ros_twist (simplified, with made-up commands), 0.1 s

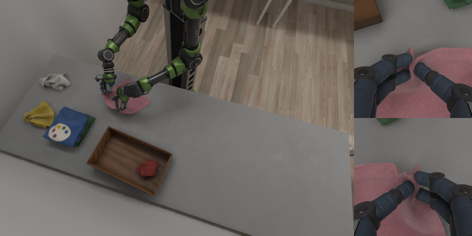R 505 -73 876, 58 -3 -81, -2 -100 2, 0, tips 0 -7 145, 12 9 147, -12 9 146. L 509 74 875, 58 -3 -81, -3 -100 2, 1, tips 0 9 146, 12 -9 148, -12 -10 147. Base. Camera 521 627 1835, -23 -25 -94, -74 68 1

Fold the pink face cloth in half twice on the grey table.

right_twist: {linear: {x: -0.005, y: -0.004, z: 0.004}, angular: {x: 0.00, y: -0.07, z: 0.00}}
right_gripper: {position: 0.000}
right_thumb: {thumb_x: 0.000, thumb_y: 0.000, thumb_z: 0.000}
right_index: {index_x: 0.000, index_y: 0.000, index_z: 0.000}
right_middle: {middle_x: 0.000, middle_y: 0.000, middle_z: 0.000}
left_twist: {linear: {x: -0.005, y: -0.001, z: 0.006}, angular: {x: -0.03, y: -0.05, z: 0.00}}
left_gripper: {position: 0.000}
left_thumb: {thumb_x: 0.000, thumb_y: 0.000, thumb_z: 0.000}
left_index: {index_x: 0.000, index_y: 0.000, index_z: 0.000}
left_middle: {middle_x: 0.000, middle_y: 0.000, middle_z: 0.000}
cmd_vel: {linear: {x: 0.000, y: 0.000}, angular: {z: 0.00}}
